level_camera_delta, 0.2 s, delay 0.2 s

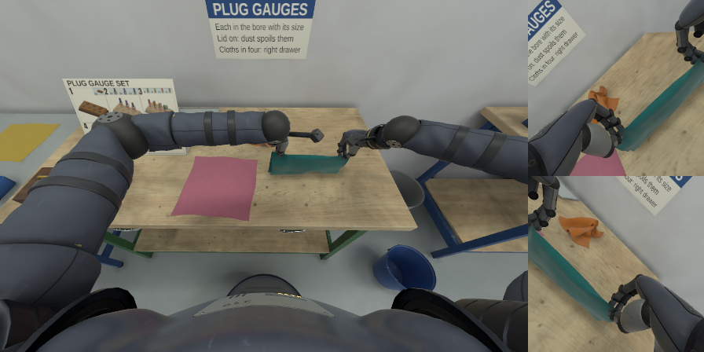R 283 467 422, 0 100 0, -18 -1 98, 0, tips 16 42 122, 23 57 125, 5 56 124, -10 43 56, -22 42 51. L 56 453 421, 0 100 0, -17 0 -99, 0, tips 16 -43 122, 23 -56 125, 4 -55 124, -10 -43 56, -22 -42 51. Base. Head 0 54. Camera 1493, 0 81 58, 100 0 0

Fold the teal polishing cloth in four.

R501513464500500500500t503523489i498487495m500489494r500500500l500500500 L500512465500500500500t503479490i498513495m501511494r500500500l500500500 B500500500
